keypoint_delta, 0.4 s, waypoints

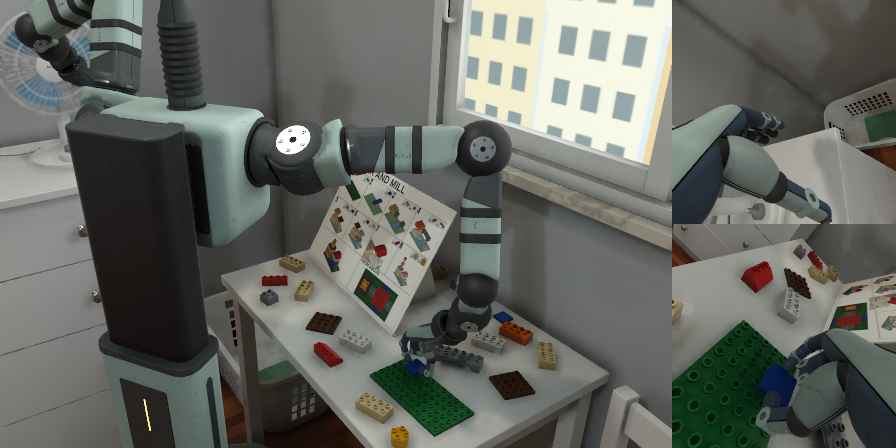R 143 764 941, -12 99 -7, -52 0 85, 16, tips 13 19 91, 14 58 92, 5 38 53, -8 37 47. L -562 387 1424, 0 100 0, -41 0 -91, 81, tips 13 10 103, 18 -89 104, 3 -90 105, -11 -90 102. Base. Camera 792, -1 43 90, 100 1 0

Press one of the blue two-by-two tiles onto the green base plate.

R509505489493500513508500487t500507497i501492497m500500500r500500500 L500500500501500500501500500 B500500500
